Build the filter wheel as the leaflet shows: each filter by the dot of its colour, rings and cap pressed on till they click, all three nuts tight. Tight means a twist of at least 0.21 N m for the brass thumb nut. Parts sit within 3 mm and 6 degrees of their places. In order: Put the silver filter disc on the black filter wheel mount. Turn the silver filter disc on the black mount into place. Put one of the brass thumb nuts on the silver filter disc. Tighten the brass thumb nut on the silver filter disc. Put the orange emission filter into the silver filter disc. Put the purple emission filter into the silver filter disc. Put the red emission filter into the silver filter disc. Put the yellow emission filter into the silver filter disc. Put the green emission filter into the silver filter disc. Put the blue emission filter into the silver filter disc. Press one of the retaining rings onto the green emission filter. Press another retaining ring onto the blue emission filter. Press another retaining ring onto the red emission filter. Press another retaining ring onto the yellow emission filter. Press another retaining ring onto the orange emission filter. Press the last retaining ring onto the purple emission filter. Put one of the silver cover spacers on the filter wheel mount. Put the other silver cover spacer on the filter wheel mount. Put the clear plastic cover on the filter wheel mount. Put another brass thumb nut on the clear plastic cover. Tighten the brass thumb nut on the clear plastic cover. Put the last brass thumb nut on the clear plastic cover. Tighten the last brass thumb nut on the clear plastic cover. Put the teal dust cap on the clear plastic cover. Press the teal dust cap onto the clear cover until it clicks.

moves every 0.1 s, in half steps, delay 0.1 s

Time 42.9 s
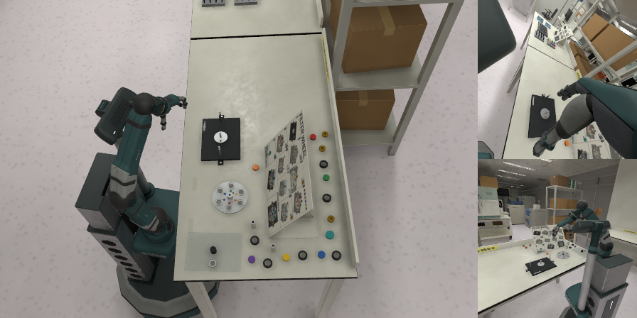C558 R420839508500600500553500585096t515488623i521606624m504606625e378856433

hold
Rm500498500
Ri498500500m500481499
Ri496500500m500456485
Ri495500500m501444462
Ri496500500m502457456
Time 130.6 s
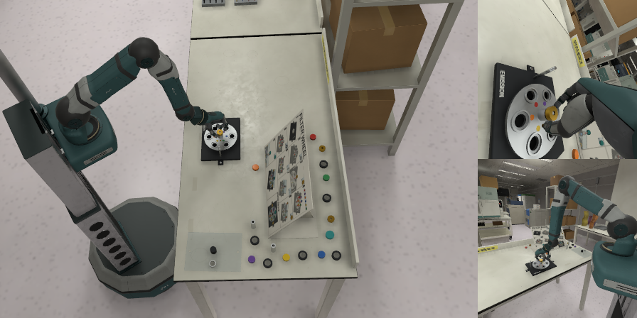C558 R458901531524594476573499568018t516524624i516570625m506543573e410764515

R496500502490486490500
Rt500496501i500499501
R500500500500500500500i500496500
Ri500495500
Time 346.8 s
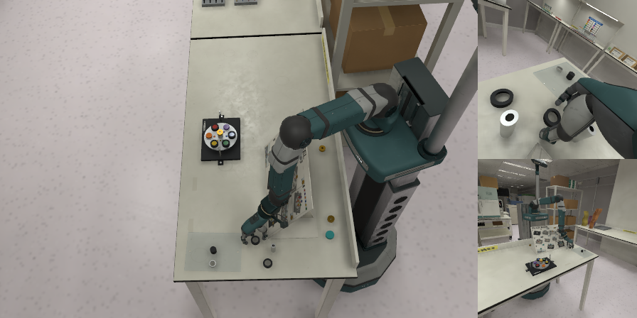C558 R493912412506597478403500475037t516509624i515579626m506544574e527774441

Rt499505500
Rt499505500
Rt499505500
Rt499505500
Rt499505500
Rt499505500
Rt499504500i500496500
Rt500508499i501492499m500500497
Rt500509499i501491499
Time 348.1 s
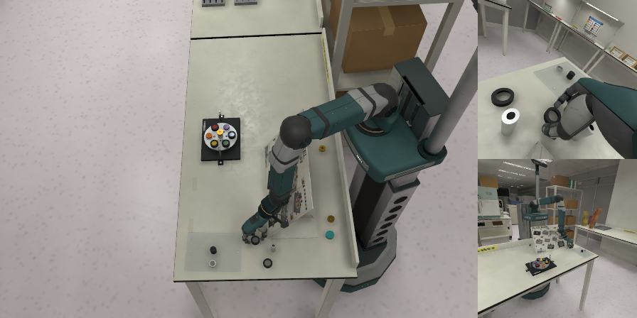C558 R493912412506597478403500475026t516517624i516573625m506544572e527774441

R499496503
R497458511500502500500
R495420516
R498434513500502500500
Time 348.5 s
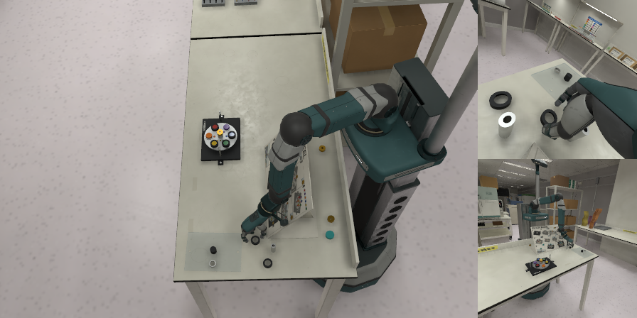C558 R492907414506597478403500476029t515516625i515577626m506544574e528771442

R501474506
R500498500500500500500t501500500
hold
hold
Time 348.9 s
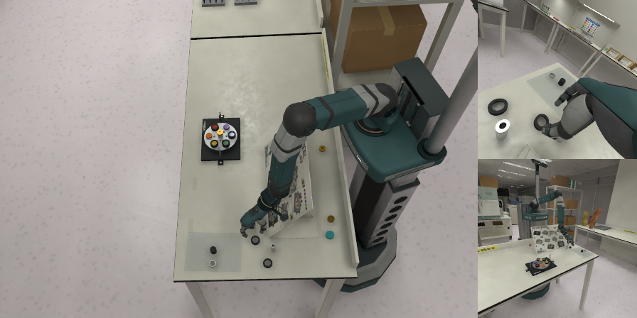C558 R493901415505597478403500477029t515516625i515577626m506544574e530763444

hold
hold
hold
R502512495
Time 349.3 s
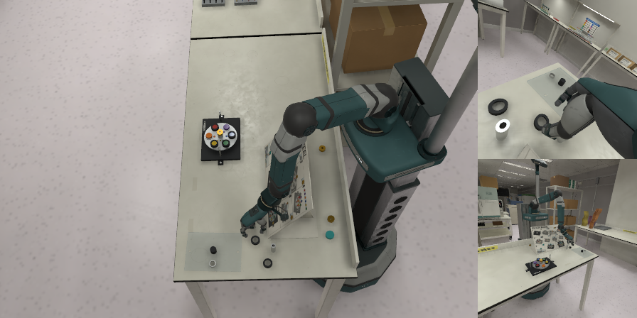C558 R493901415505597478403500477029t515516625i515577626m506544574e530763444

R505524493500498500500
R507534492
R505534493500498500500
R504534495
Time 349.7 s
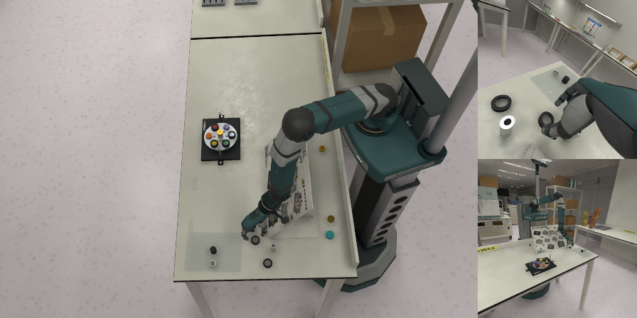C558 R494906413506597478403500476029t515516625i515577626m506544574e529767443

R503532501
R500524500
R500518500
R500510500
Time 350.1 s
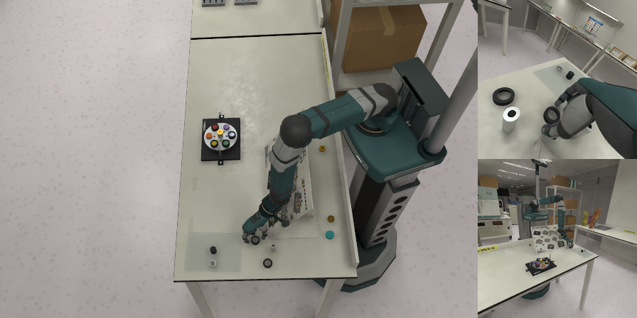C558 R494912413506597478403500475029t515516625i515577626m506544574e528773441

hold
hold
Rt500505500i500495500
hold
Ri500494500
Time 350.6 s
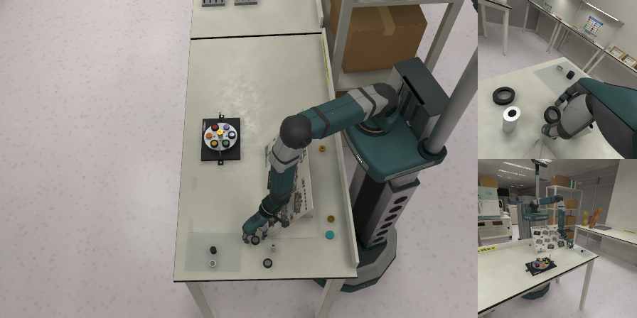C558 R494912413506597478403500475029t515516625i515577626m506544574e528774441

Rt500506500i500494500
Ri500494500
Ri500494500
Rt500507499i500493499
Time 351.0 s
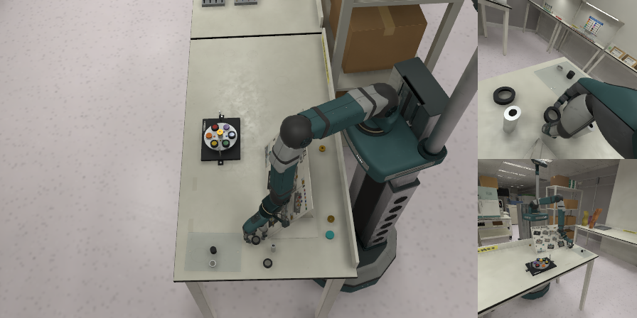C558 R494912413506597478403500475024t515518625i515570626m506544574e528774441

Rt500507499i500494499
Ri500494500
Rt500506499i500497499
Rt500510498i501493498m500500497
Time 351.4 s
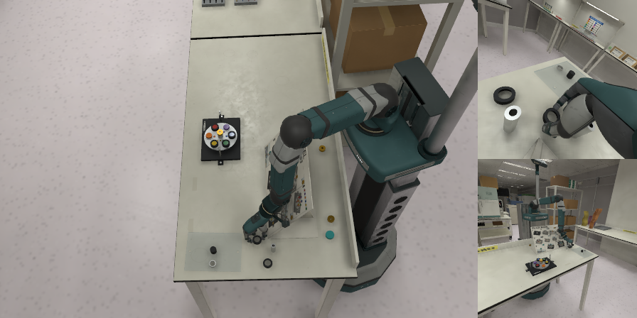C558 R494912413506597478403501475021t515518625i515565626m506544574e528774441

Rt500511498
Ri501493498m500500497
Rm500500497
Rm500500497
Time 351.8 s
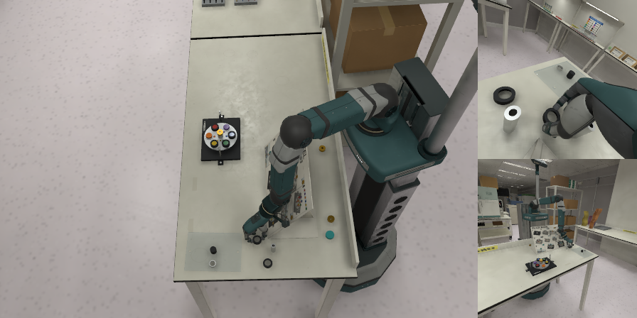C558 R494912413506597478403500475020t516519624i515564625m506544571e528774441

hold
Rm500500497
R496480505
R495438507m500500497
R488410525498506501500t500509499m500500497
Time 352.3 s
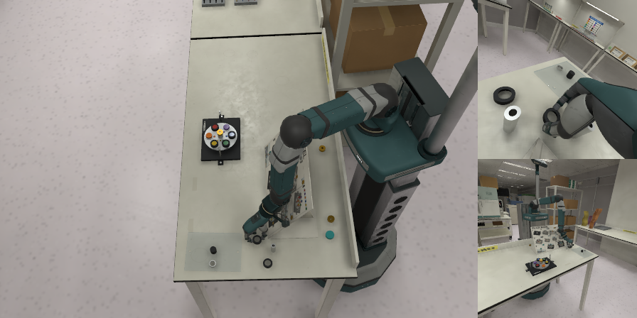C558 R494911413506597478403500475020t515520624i515564625m507544567e528773441

R481410549500512500500t501508499i501494499
R471430573500518500500i501493498m500501499
R463454586500522500500t501509499i501492498m500501499
R458470595500524500500
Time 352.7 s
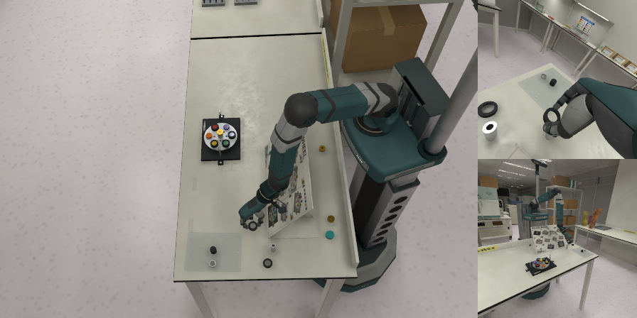C558 R490893422504597477401500483020t515520624i515565625m507544564e530757450

R457476601502524499500m500500499
R458478603502524499500m500500499
R457480605500524500500
R457482605500526500500
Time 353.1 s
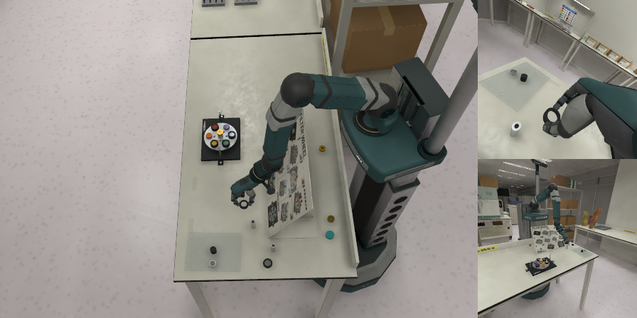C558 R481887445499597477400500503020t515520625i515565625m507545563e528750466

R455484606500524500500
R457488605501524502500
R458492607500524500500
R455494606502524499500
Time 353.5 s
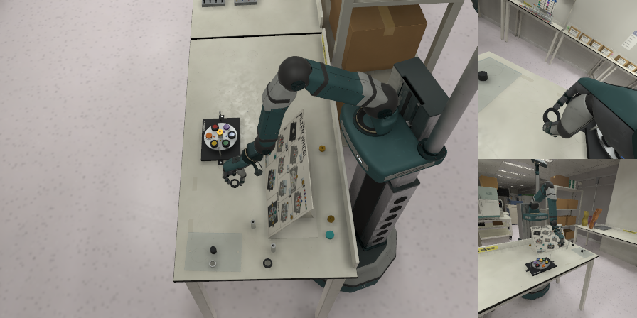C558 R473884463496597477402500519020t515520625i515565625m507545563e527749476

R455496606502522499500
R458500607501522502500
R458502607501522502500
R458506607500520500500
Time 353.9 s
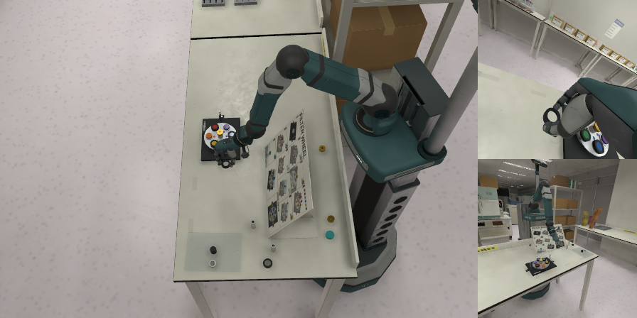C558 R464884485492597478406500535020t515520625i515565625m507545563e526750488

R458508607502520499500
R460512606502518499500
R459512604501518502500
R459514604501518502500
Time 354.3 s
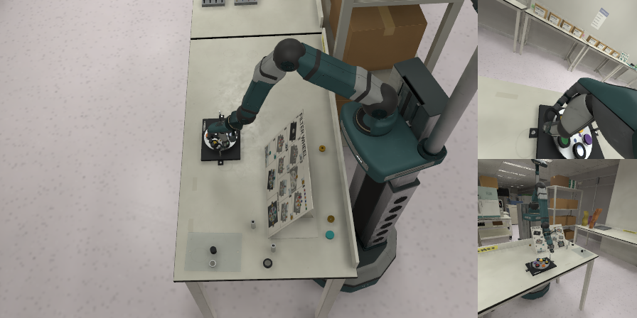C558 R455886509490597480413501549020t515520625i515565625m507545563e524757502

R459516604501516502500
R464534593501514502500
R474562569500510500500
R485564540
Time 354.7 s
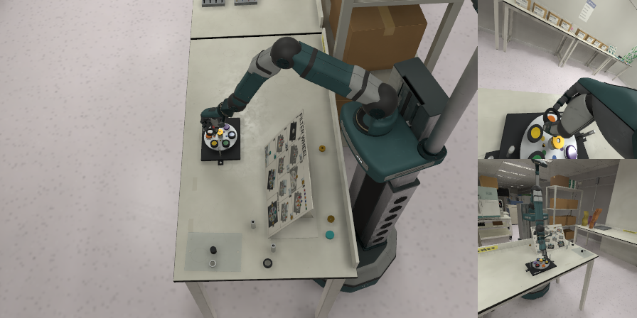C558 R447890527487597481418500558020t515520625i515565625m507545563e523764509

R496536518501502502500
hold
Rt501507499i501494499
Rt501505499i501496499m500500502
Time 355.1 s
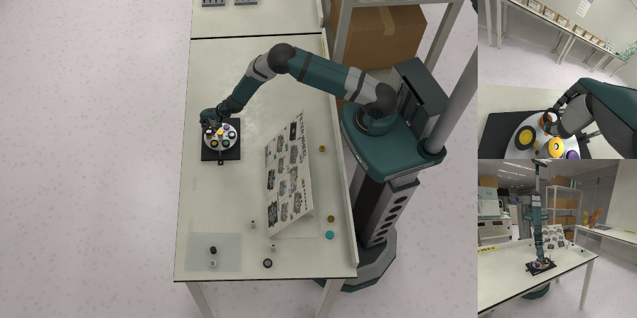C558 R445898532486597482420500560020t515520625i515565625m507545563e521773512

Rm500499503
Rt500505499m500499504
R500500500i500495499
hold
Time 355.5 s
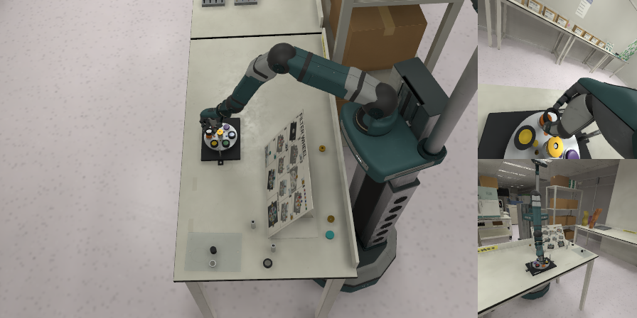C558 R445898532486597482420500560020t516520624i516565625m507544566e521772512

hold
R496508497
R493516495500498500500
R494520497
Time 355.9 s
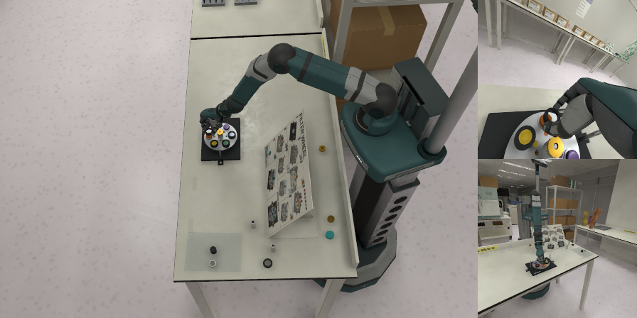C558 R445899532486597482420500560020t515520624i515566626m507544567e521773512

R497520499
R500516500
R502514499
R502512499
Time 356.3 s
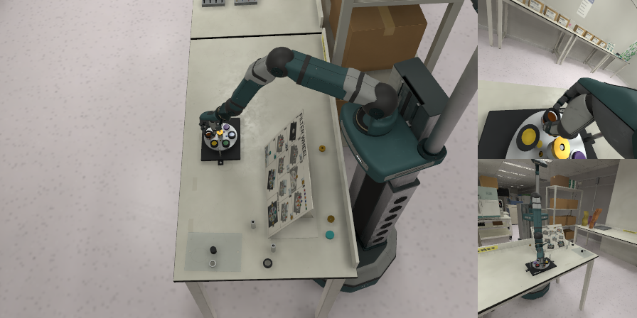C558 R444903532486597482419500559020t515520624i515566626m507544567e520777512

R500512500
R498508501
R500508500
R500508500
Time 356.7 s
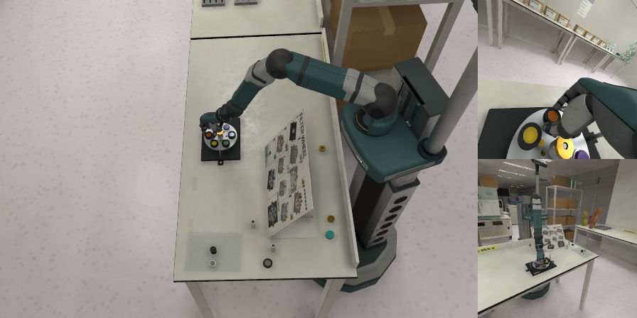C558 R444905532486597482419500559020t515519624i515565625m507544567e519779512

Rt500507499i501494498
R501502502t500508499i501493498m500500499
R501498502t500510499i501493498m500501498
Ri501492499
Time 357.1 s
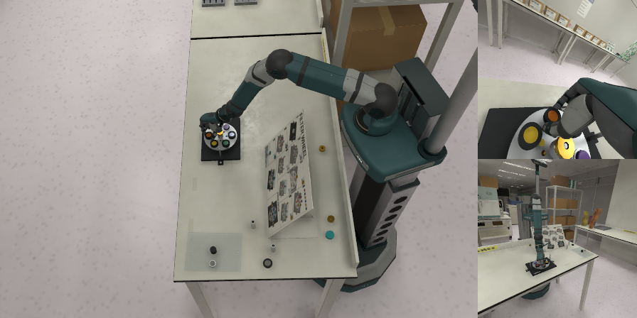C558 R444905532486597482419500559020t515519624i515564625m507544567e519779512

Ri501492498m500501498
Rt500509499i501493499
Rt500510499i501492498m500500498
Rt500507499i501495499m500500499
Rt500502500i500498500m500500501
Rt500499500i500501500m500500501
Rt500497500i500503500
Rt500495500i500505500
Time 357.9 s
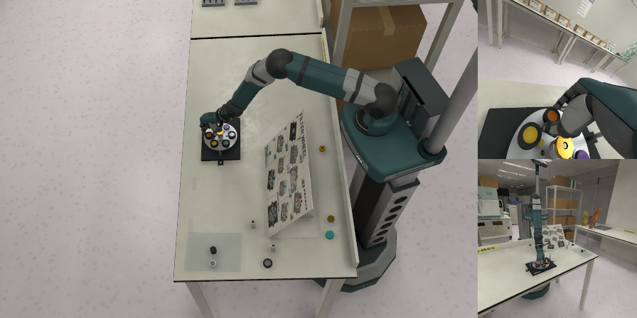C558 R444905532486597482419500559022t516518625i515565626m507545564e519779512

hold
Rt500498500i500506500m500500502
Rt500504500m500499505
Rm499499507
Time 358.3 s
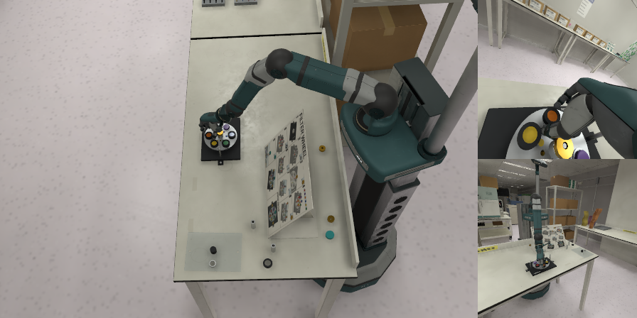C558 R444905532486597482419500559029t516515625i515571626m507545565e519779512

Rm499499507
hold
Rt499502499
hold
Rt499503499
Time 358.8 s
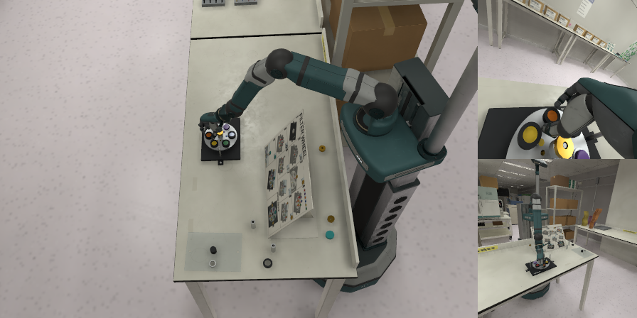C558 R445905532486597482419500559025t515518624i515574626m506543573e519779512

hold
R500494496i500501500
R502468478500496500500m500500501
R506440456501490497500t500501500
R508438427501486497500t501499500
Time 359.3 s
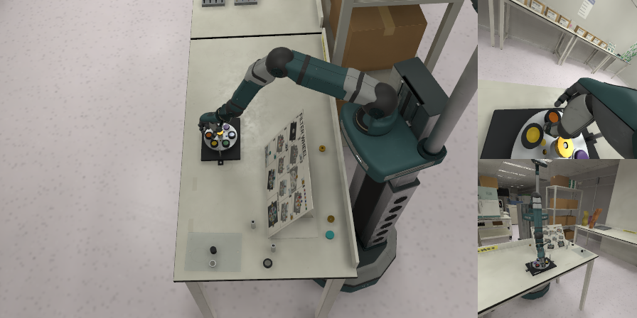C558 R445901529487597482418500558024t515520624i515575626m506543573e520776511

R512454405501482497500t501497500i500501499
R512464396503478496500
R513466395503478496500i500502500
R517468393501478497500t500499500
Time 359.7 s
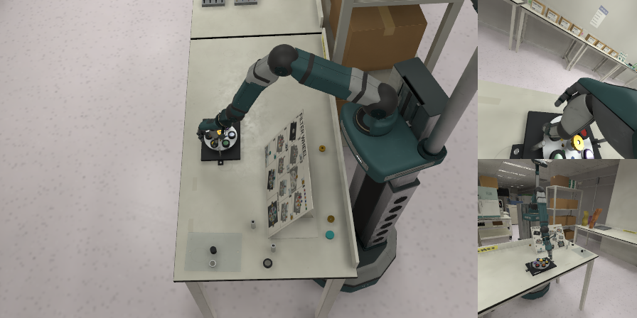C558 R447891510491598482411501546026t515518624i515575625m506543574e521764502

R521472393501478497500t500499500
R525478391503476496500
R529484391504476498500
R535490392502476499500
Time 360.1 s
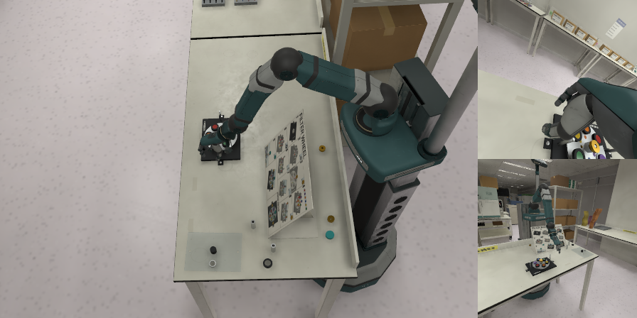C558 R453885486496598483404501528028t515517624i515577626m506543574e523755488

R540494394502476499500
R546500396502476499500
R548504396502476499500
R548504396502476499500
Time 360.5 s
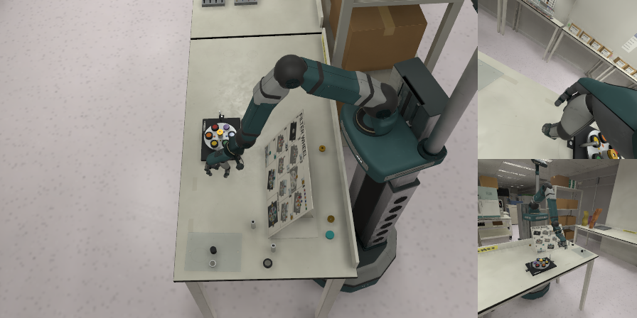C558 R460885467499599484401501513028t515517624i515577626m506543574e525752480

R548504396502474499500
R550504395500474500500
R551504397500476500500
R552504399500476500500
